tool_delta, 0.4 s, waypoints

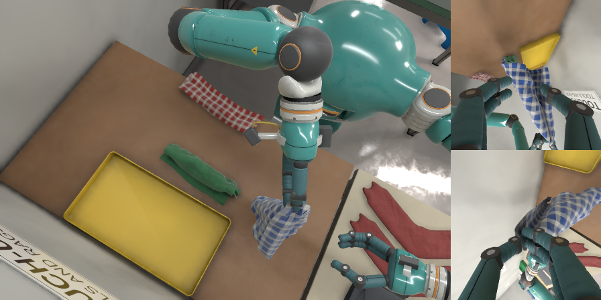R 148 469 69, 9 66 -75, 17 73 66, 0, tips 0 -4 146, 12 2 146, -12 4 147. L 298 636 -18, -81 51 29, -53 -43 -73, 45, tips 0 32 146, 12 -30 147, -12 -31 147. Base. Camera 1669, 6 95 32, 100 -7 0

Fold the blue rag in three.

R497511489495481483501t500528482i500482490m500479488 L496507512508492493501t500500500i500500500m500500500
